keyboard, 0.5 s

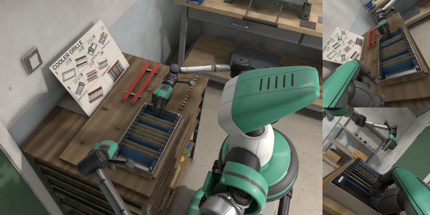R 6 1022 857, -25 80 -54, -32 -60 -74, 3, tips 15 38 124, 24 56 125, 6 56 125, -10 43 56, -22 42 51. L -156 880 512, 2 100 5, -8 6 -100, 12, tips 15 -28 124, 15 -66 126, 7 -44 74, -10 -40 66, -21 -39 60. Base. Camera 1080, 1 75 66, 100 -1 0

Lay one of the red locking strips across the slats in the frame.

R> d3 r33 w5 i10 l5 z4 thumb 0 -1 0 middle 0 1 0 ring 0 -1 5 little 0 -1 4
